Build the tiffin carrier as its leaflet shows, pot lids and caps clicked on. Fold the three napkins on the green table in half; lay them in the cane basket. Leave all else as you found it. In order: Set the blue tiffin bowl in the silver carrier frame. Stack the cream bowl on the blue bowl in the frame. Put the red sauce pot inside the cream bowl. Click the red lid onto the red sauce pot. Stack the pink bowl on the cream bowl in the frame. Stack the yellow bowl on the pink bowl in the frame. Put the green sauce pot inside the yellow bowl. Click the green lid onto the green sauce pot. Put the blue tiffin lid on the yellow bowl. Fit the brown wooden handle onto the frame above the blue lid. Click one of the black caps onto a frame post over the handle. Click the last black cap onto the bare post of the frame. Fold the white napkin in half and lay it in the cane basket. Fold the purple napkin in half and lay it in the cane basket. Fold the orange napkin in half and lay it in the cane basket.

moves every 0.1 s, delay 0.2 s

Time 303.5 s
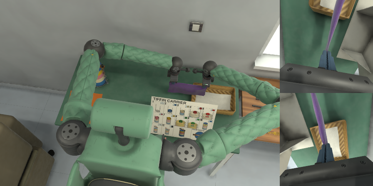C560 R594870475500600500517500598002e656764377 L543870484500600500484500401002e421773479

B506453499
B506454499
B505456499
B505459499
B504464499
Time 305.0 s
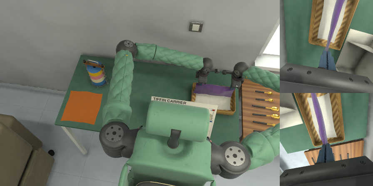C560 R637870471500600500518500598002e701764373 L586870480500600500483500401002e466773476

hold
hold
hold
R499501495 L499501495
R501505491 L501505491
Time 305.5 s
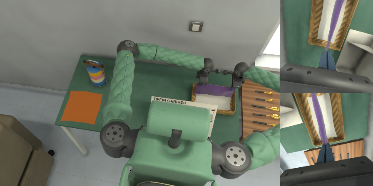C560 R638870470500600500518500598002e701764372 L587870480500600500482500402002e466773476

R503510487 L503510486
R504513484 L503513483
R503514483500499500500 L503514482500499500500
R502514483 L503513483
R502514483 L502514482
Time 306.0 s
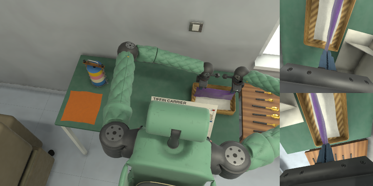C560 R638874466500600500518500598002e703766370 L587874475500600500482500402002e467776475

R503514482 L502515482e511512500
R503514482 L503514482
R503513484 L503512482
R502510487 L502511485
R501507490500499500500 L501508490500499500500
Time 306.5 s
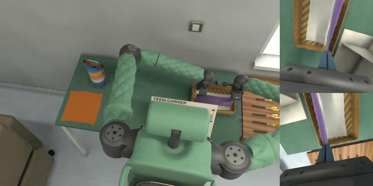C560 R638884456500600500517500599002e704770365 L587883465500600500483500401002e469780475

R500503494e497500505 L500503494
Re496501506
hold
hold
hold
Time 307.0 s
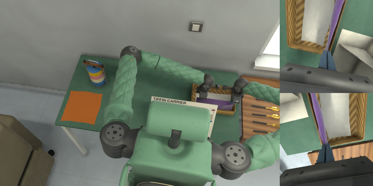C560 R638887453500600500516500599002e705771363 L587887462500600500484500401002e470783474

hold
R500498498
L500499499
hold
hold
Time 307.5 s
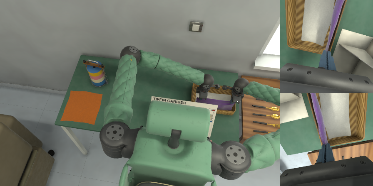C560 R638887453500600500516500599002e705771363 L587887462500600500484500401002e471783474

hold
hold
hold
hold
hold
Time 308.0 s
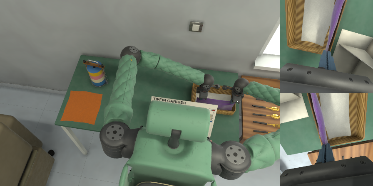C560 R638887453500600500516500599002e705771363 L587887462500600500484500401002e471783474

hold
R499501501 L499501502
R499504504 L499504505
R499507508 L499507508
R499510512 L499509511
R499512514 L499512514
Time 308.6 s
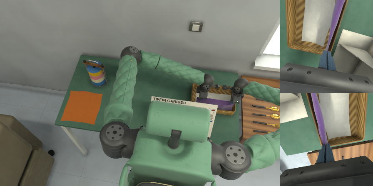C560 R639888453500600500516500599002e705771364 L588888463500600500484500401002e471784474

R500514516 L499515516
R500515516e485509520 L499516516
R500515516e485508520 L499515516e513512499
R500514517 L499514516
R499514516 L500514516
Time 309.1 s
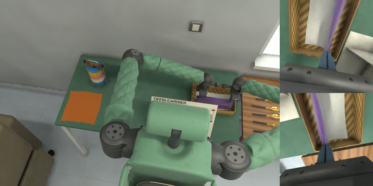C560 R640895461499600500516500599002e701775371 L589895470500600499484499401002e473789473

R499514517 L499515516
R499514516 L499515516
R500515516 L499515517
R500515517 L500515517
R500515517 L500515516
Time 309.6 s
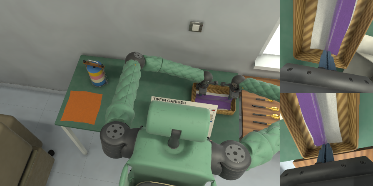C560 R642904471499600500516500599002e697779379 L591904480500600499484499401002e477794471

R499514516 L499515517e519514497
R500512515 L499513515
R499510512 L499510512
R499508508 L499507508
R500504506 L499504506
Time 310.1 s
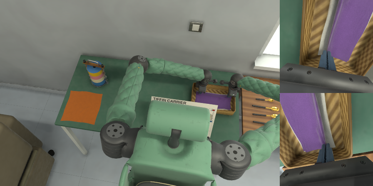C560 R645913480499600500516500599002e692784387 L593913489500600499484499401002e482799469

R499501503 L499502503
hold
hold
hold
R500498499500500500518 L499498499500500500518
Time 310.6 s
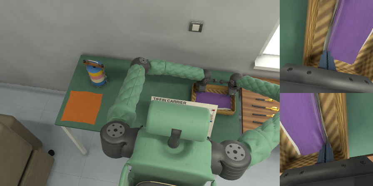C560 R645916483499600500516500599002e690786389 L594916492500600500484500401002e483802468

hold
hold
hold
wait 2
R499496502 L499496502
R499494505 L499494505
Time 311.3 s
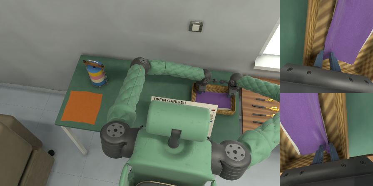C560 R645916483499600500516500599020e690786389 L594916492500600499484499401020e483802468

R499490506 L499490506
R499485505e493497508 L499486506
R499479503 L499480503
R499476500 L499476499
R499474497 L499473497e501489502
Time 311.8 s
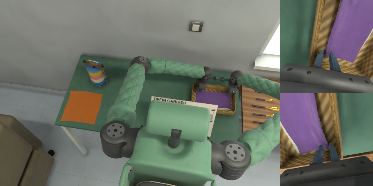C560 R646912486499600500516500599020e690785390 L595912495500600499484499401020e483800469

R499474496 L499474496e504489503
R499474495 L500474496
R500475495 L500476495
R499475495 L499474496
R499475496 L499475496
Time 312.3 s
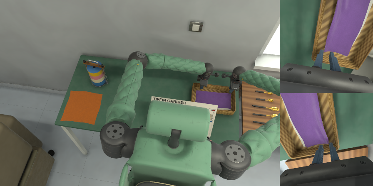C560 R645899485499600500516500599020e693778387 L594899494500600500484500401020e480792471

R499476496 L498477496
R499479496 L499479496e503493501
R499484497 L499484497e505495501
R499489498 L500490497
R499494498 L499494498
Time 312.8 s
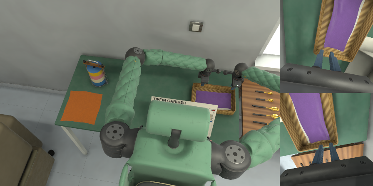C560 R645888483499600500516500599020e696773382 L594888493500600500484500401020e477785473

hold
hold
hold
hold
B500505500
B499513500
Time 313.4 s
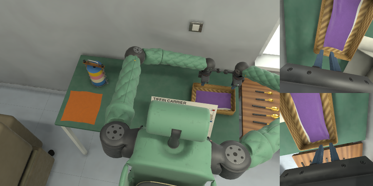C560 R645886483499600500516500599020e696772382 L594886492500600499484499401020e477784473

B498523499
B497532499
L496497498 B497542499
B497549499
B497556499
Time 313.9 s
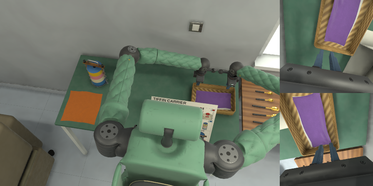C560 R635887484499600500516500599020e687772383 L583886493499600499484499401020e466783474

B496561499
B495566501
B494568501
B494570501
B494570501
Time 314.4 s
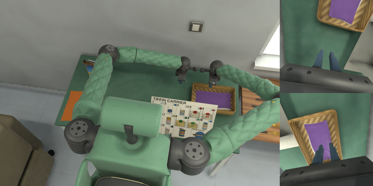C560 R603886488499600500517500599020e658772386 L552886497500600499484499401020e438784478

B494570501
B494567500
B495562500
B495557501
B496549500
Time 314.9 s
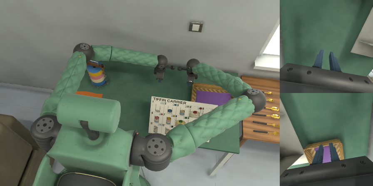C560 R566886493499600500517500599020e621772390 L515886502500600500484500401020e402784483

B497543500
B497534500
B498525500
B499516500
hold
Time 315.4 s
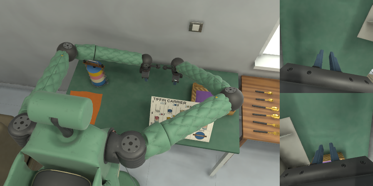C560 R543886495499600500517500599020e596772393 L492886505500600499484499401020e377784486

hold
hold
hold
hold
hold
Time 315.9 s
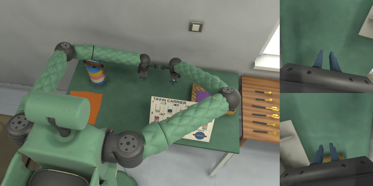C560 R542887496499600500517500599020e592772394 L491886505499600499484499401020e373784486

hold
hold
hold
R500499499500500500522 L499498498500500500520
R499498499 L494498494
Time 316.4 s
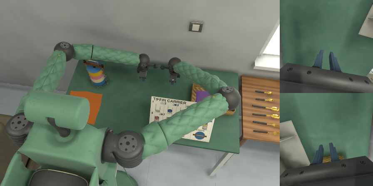C560 R541886496499600500516500599020e592772394 L490886505500600499484499401020e372784486

R497497498 L487498488
R491497497 L478498481
R483497497 L472498475
R472496496 L466498469e470497496
R464496495 L464498466
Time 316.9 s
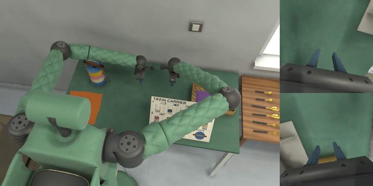C560 R539886496499600500517500599042e592772395 L483886501500600500484500401040e367783487

R457496493 L462498465
R452496492e475505525 L462498464
R448495492e472504527 L462498463
R449495493e470505527 L462498465
R448495492e470505526 L461498464
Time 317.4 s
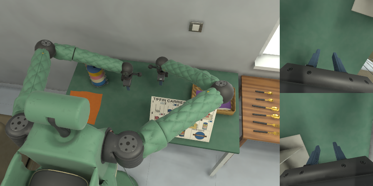C560 R517885497500600500517500599042e586773404 L460885487500600500484500401040e345780488

R449495492e468506526 L461498465
R450496489e470508523 L459501467
R450497485e468508523 L457501473
R454500477e472509519 L453504478
R458501471e477508515 L451506484
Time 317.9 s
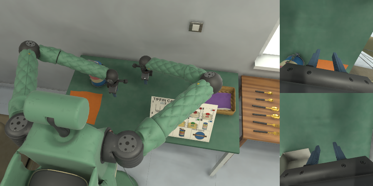C560 R493883499500600500517500599042e575773418 L439885475500600500484500401040e324777485

R461502467e479509513 L452507487
R462502465e478510513 L451507487
R463503466e477510513 L452506488
R462503465e474511514 L451507488
R463503465e474513513 L452507487
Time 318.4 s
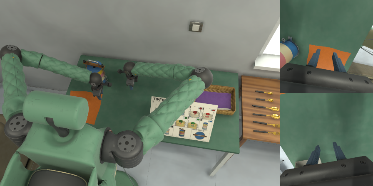C560 R465884487500600500516500599042e566776428 L409889472500600500484500401040e300776477

R463504465e472514513 L450507487
R463503466e470512513 L453506488
R462504466e467514513 L452507487
R460509470e463518513 L452507487
R460513476e460520512 L453508488e469509459
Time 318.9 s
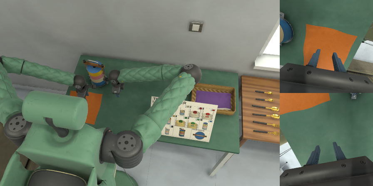C560 R442887474500600500517500599042e554781437 L382893471500600499484499401040e276774463

R458516480e457521511 L453513491e472513460
R458519483e457523509 L455519493e480508468
R457521483e455524507 L458523495e485505477
R458521484e454524505 L462527496e490507482
R459522485e455525503 L473530497e495518487
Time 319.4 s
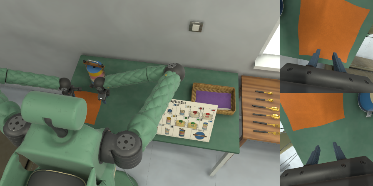C560 R417896467500600500517500599042e535790447 L356901471500600499484499401040e256777445

R463524486e458526500 L485531497e501522495
R475529490e469525497 L494526498
R487531494 L499519500
R496527497 L502509499
R500518498 L502501499
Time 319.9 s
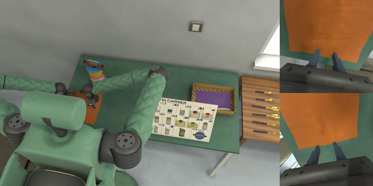C560 R398910465500600500517500599042e514803452 L345917473500600499484499401040e251784439

R501509499
R501502499
hold
hold
hold
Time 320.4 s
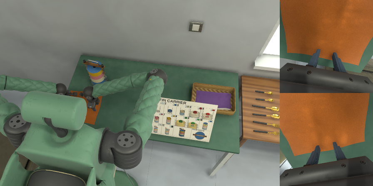C560 R397917464500600500516500599042e511809451 L345919473500600499484499401040e252785440

hold
R502498499 L502498499
R502498500 L503498499
R502499500
hold
hold
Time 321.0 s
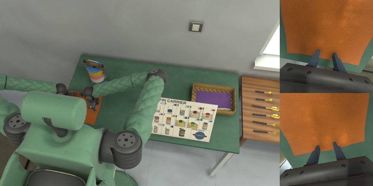C560 R397917465500600500516500599042e511808451 L346919473500600499484499401040e252785440

hold
L500500499
L500501499
L500502498
L500502498
L500503498
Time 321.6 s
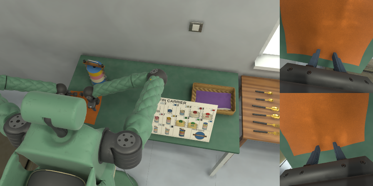C560 R397917465500600500517500599042e511809451 L346919473500600499484499401040e253785440

L501503499
L501503499
L501501499
hold
hold
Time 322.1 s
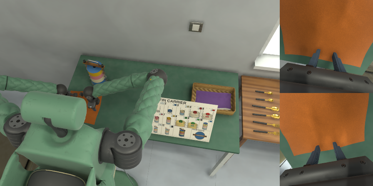C560 R397917465500600500516500599042e511809451 L345921473500600500484500401040e253786440

L501501499500500500497
hold
hold
L501501498500500500497
hold
L501501498499500500497
